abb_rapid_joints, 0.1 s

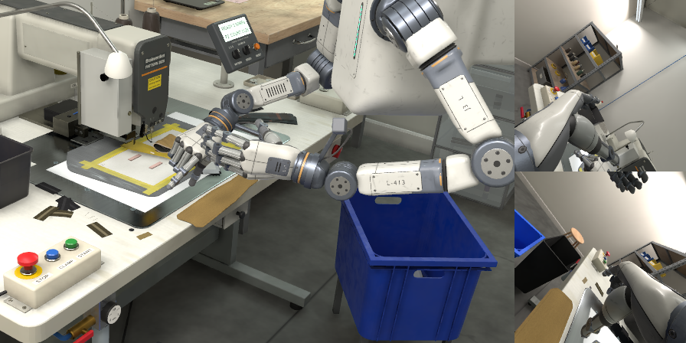R joints -10 26 -22 102 52 -26 -57, 398 -82 75, 45 11 -89, 50 79 36, 72, tips 15 -12 123, 15 105 124, 6 44 74, -10 40 66, -21 39 59. L joints -39 31 -11 121 10 23 99, 329 95 281, 42 -90 13, -90 -43 -4, 96, tips 15 12 123, 21 -106 124, 4 -106 125, -13 -107 122, -28 -104 102. Torso joints 702. Camera 583 1324 813, -22 -87 -44, -98 20 9
T_ROB_R: MoveAbsJ [-10.0,26.3,-22.3,101.6,51.7,-25.6,-56.8], vmax, fine, tool0;
T_ROB_R: g_MoveTo 71.9;
T_ROB_R: Set_thumb [15.1,-12.3,123.0];
T_ROB_R: Set_index [15.1,105.4,123.7];
T_ROB_R: Set_middle [5.9,43.8,74.3];
T_ROB_R: Set_ring [-9.7,40.4,66.3];
T_ROB_R: Set_little [-20.9,39.1,59.3];
T_ROB_L: MoveAbsJ [-39.1,31.0,-11.1,120.7,9.6,22.6,99.1], vmax, fine, tool0;
T_ROB_L: g_MoveTo 96.0;
T_ROB_L: Set_thumb [15.0,12.0,123.1];
T_ROB_L: Set_index [21.1,-105.6,124.2];
T_ROB_L: Set_middle [4.0,-106.2,125.3];
T_ROB_L: Set_ring [-12.6,-106.9,121.5];
T_ROB_L: Set_little [-28.1,-104.4,102.2];
Set_torso [702.2];

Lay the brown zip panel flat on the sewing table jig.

T_ROB_R: MoveAbsJ [-7.0,28.0,-26.8,101.8,51.9,-30.1,-67.5], vmax, fine, tool0;
T_ROB_R: g_MoveTo 71.6;
T_ROB_R: Set_thumb [14.9,-12.0,123.1];
T_ROB_R: Set_index [15.0,105.7,124.2];
T_ROB_R: Set_middle [6.2,43.8,74.3];
T_ROB_R: Set_ring [-9.7,40.6,66.3];
T_ROB_R: Set_little [-20.5,38.4,60.0];
T_ROB_L: MoveAbsJ [-39.1,31.0,-11.1,120.8,9.7,22.6,99.2], vmax, fine, tool0;
